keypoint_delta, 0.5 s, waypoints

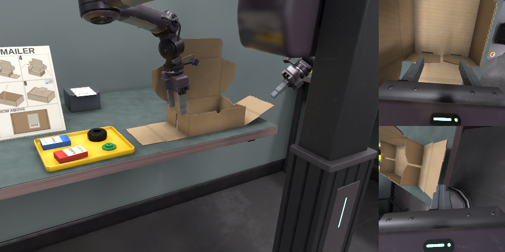R 363 359 1271, -68 72 -13, 49 58 65, 0. L -26 361 1072, 12 99 8, 52 1 -85, 71. Base. Camera 447, 2 37 93, 100 -4 0

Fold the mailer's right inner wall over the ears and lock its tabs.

R466553504498497495500499492 L500510500503500495498501502 B500500500
